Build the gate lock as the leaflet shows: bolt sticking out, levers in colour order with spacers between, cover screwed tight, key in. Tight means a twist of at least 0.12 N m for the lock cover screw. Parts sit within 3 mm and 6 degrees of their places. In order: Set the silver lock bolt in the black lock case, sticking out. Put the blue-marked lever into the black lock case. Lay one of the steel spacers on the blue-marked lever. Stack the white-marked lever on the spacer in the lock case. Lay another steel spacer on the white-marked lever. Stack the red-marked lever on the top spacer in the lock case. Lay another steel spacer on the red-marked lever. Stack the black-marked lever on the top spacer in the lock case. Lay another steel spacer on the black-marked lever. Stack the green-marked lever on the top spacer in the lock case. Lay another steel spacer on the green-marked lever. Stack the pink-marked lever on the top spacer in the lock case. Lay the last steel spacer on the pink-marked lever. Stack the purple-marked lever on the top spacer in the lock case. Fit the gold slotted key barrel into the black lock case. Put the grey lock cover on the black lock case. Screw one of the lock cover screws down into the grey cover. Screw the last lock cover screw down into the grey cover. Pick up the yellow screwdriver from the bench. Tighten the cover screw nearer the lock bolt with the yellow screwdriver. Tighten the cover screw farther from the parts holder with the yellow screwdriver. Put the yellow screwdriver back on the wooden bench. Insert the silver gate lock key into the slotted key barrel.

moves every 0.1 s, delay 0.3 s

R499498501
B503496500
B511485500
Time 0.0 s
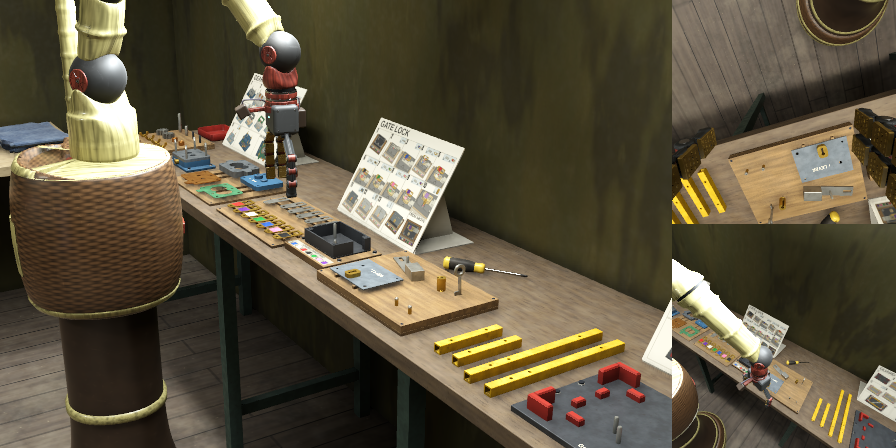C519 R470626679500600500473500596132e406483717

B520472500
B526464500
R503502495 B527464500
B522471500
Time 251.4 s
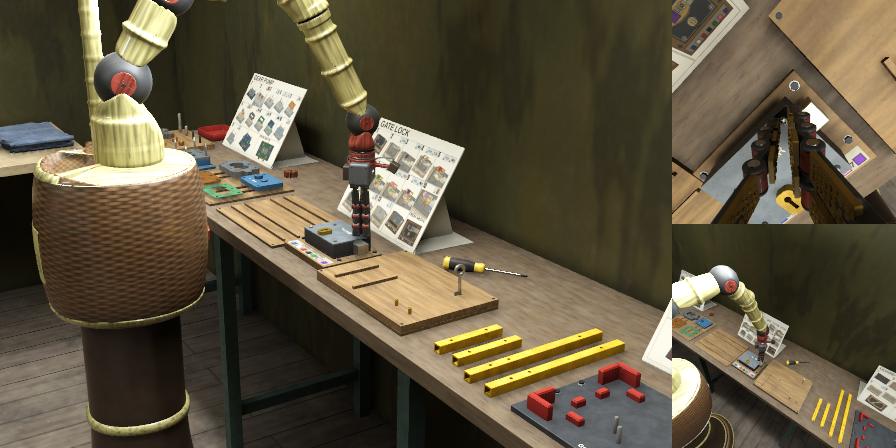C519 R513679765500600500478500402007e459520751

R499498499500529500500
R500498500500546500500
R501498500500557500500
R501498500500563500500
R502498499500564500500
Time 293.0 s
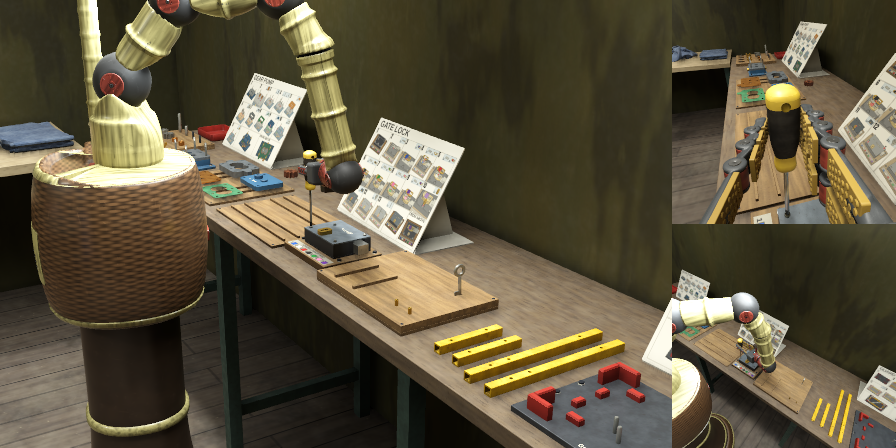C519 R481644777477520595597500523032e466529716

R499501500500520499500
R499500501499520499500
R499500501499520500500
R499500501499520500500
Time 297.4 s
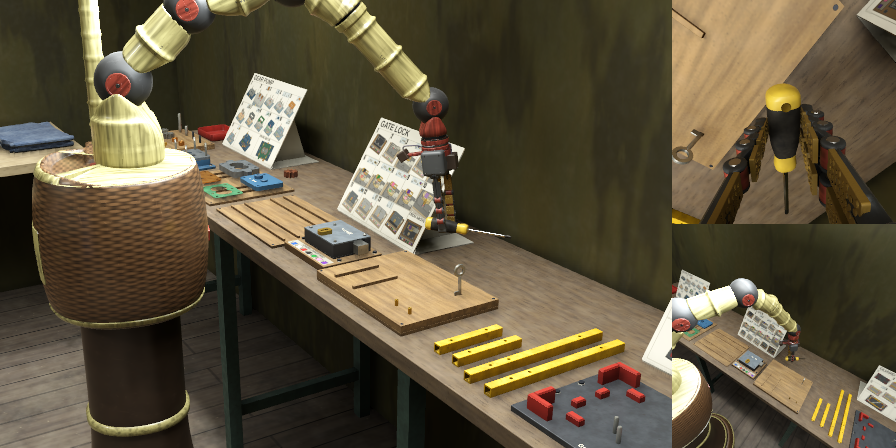C519 R565665736514599494533501594032e474528736

R504533504
R500536501
R498535500
R497532500
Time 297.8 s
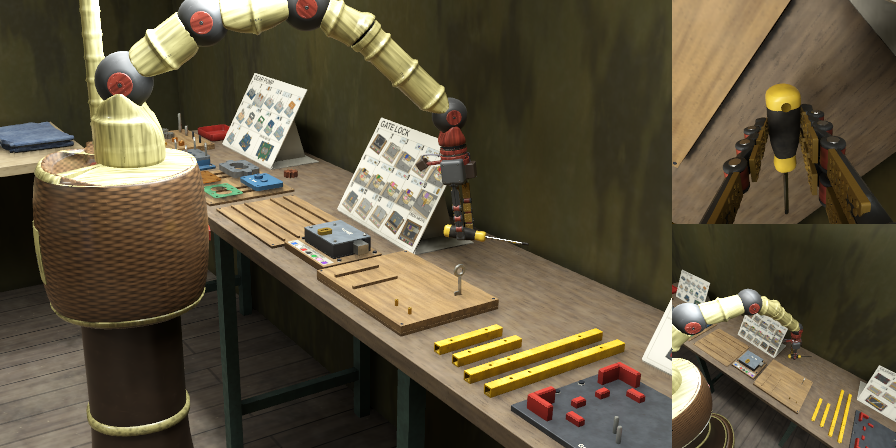C519 R573676741514599495533501594032e480541739

R498526500
R499517500
R498510500500500499514
R498504500
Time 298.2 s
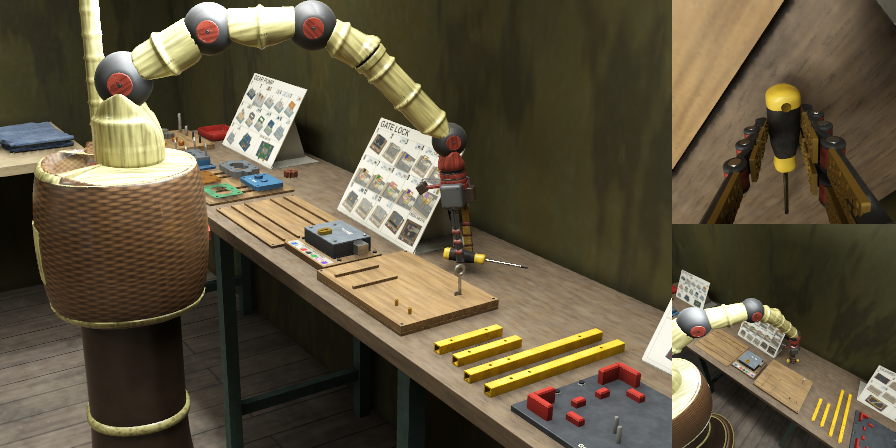C519 R573689741514599495533500594032e483551739

hold
hold
hold
hold
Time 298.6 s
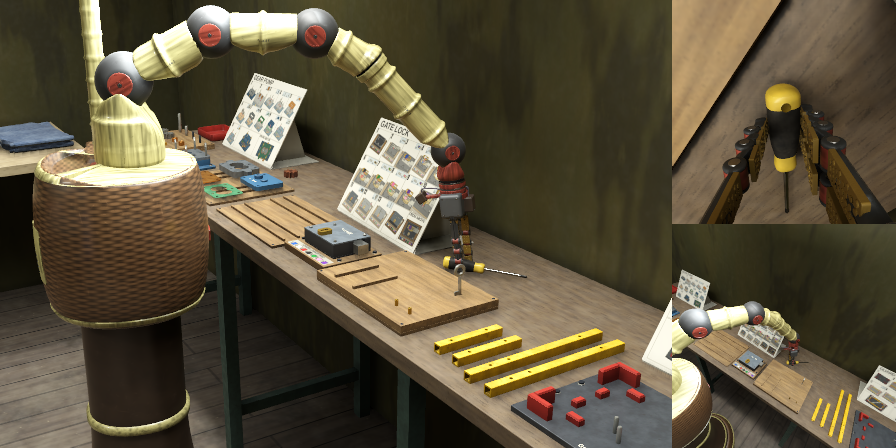C519 R573693741515599495533500594037e484554739

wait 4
R498498500
hold
R498498500
hold
hold
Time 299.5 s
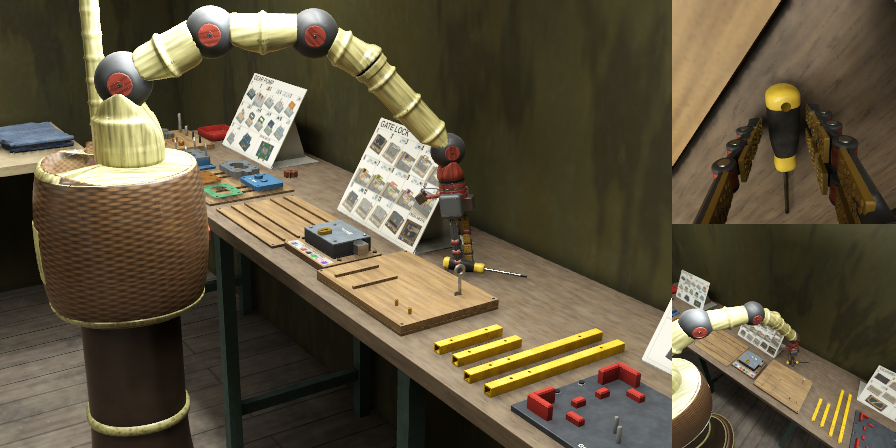C519 R573693741515599495533500594046e484554739

R498491500
R498482500
R499471500
R499464500
R499457499500499501500
R498452496500498501478
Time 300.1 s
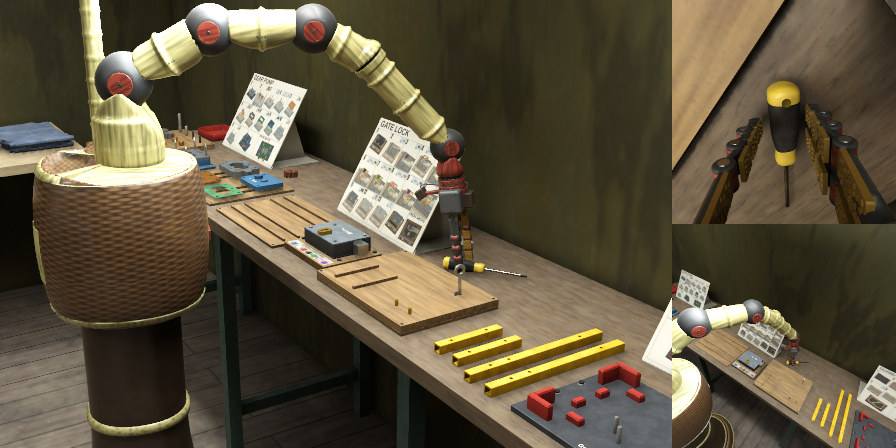C519 R573689741515599495533500594046e483551739

R497456487500493501500
R494466475501488502500
R492479460501481504500
R491487449501476505500
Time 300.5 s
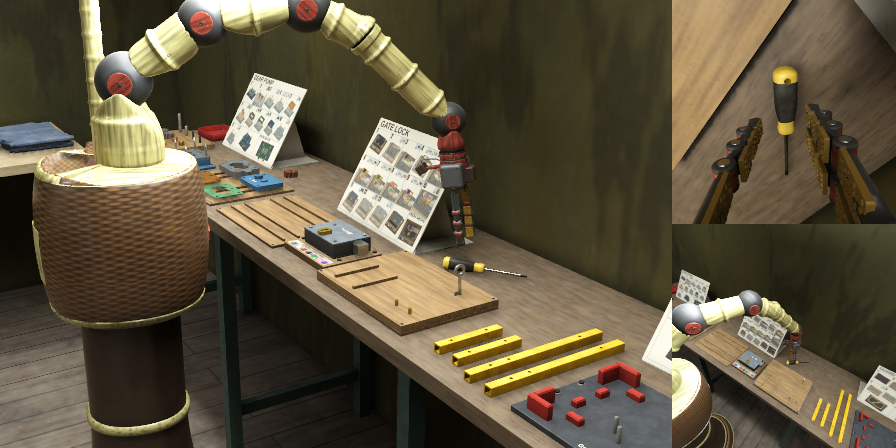C519 R572670739515599495529500596046e478536737

R490493442500472506500
R489496441500470506500
R489497442499471505500
R489497445499472505500
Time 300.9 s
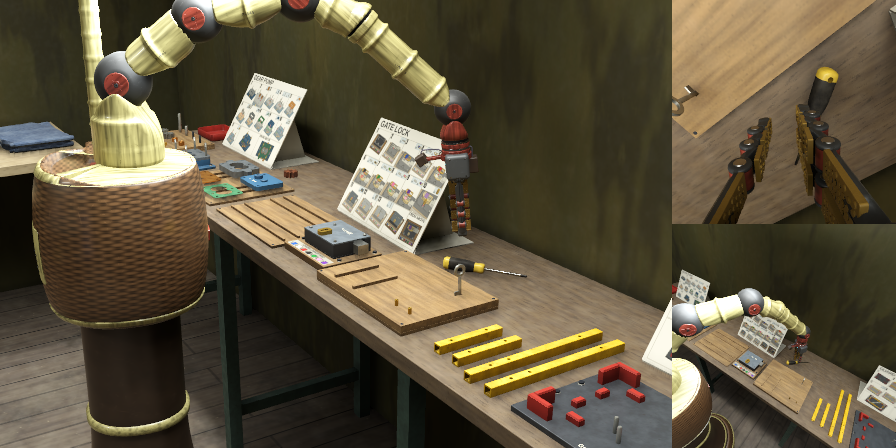C519 R569664720509600500498500600024e477533725

R490499454498476504500
R492503464498481503500
R494508478498488502500
R497510488498494501500
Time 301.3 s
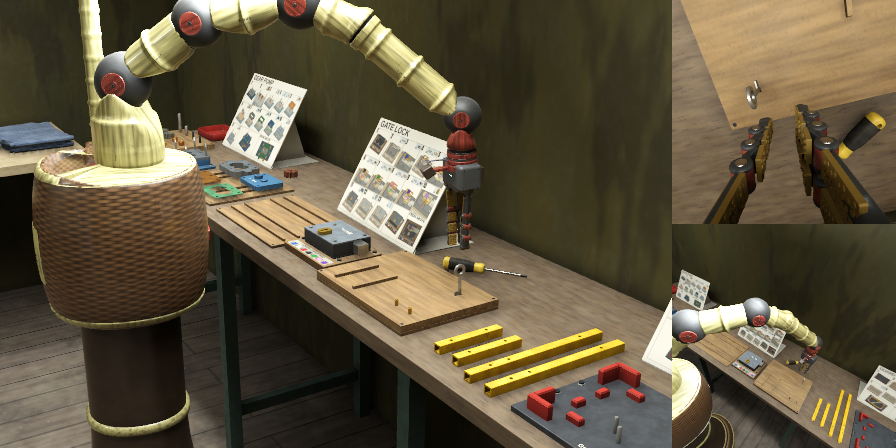C519 R566664698502600502460499592024e477536713

R497507497499497500500
hold
hold
hold
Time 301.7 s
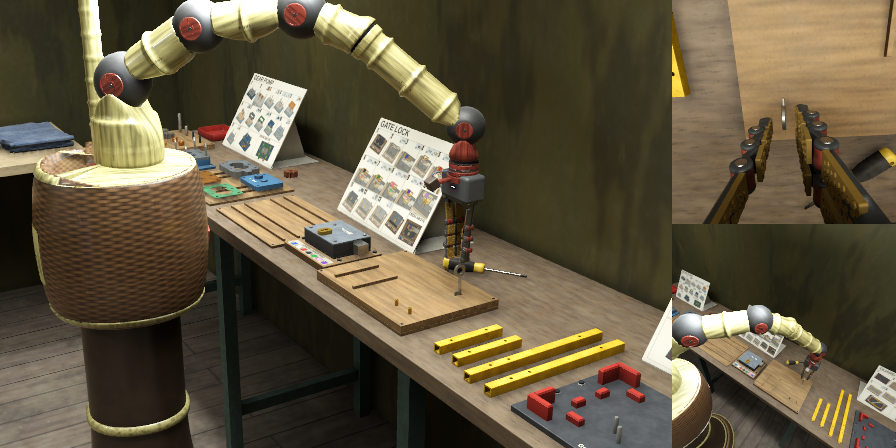C519 R564668691500600500450500586024e478540710

hold
R499504501500500499496
R499509501501499498500
R499512501502498498500
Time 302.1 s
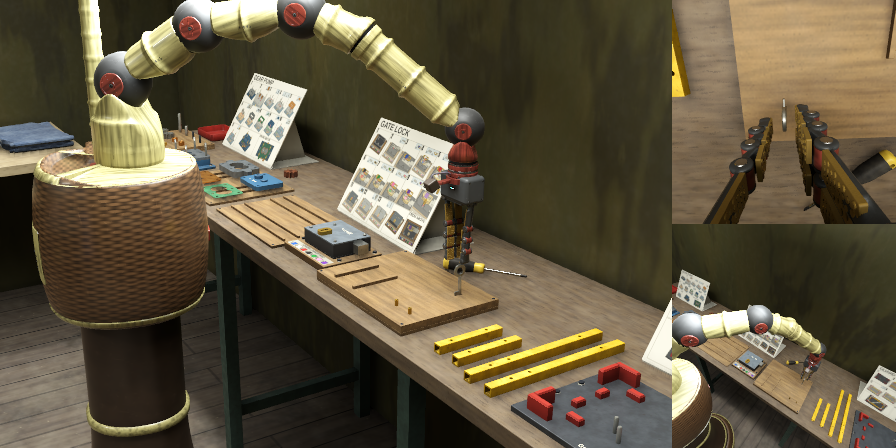C519 R564668691500600500449500586024e478539709

R499511500502498497500
R499510500
R498509501502499498500
hold
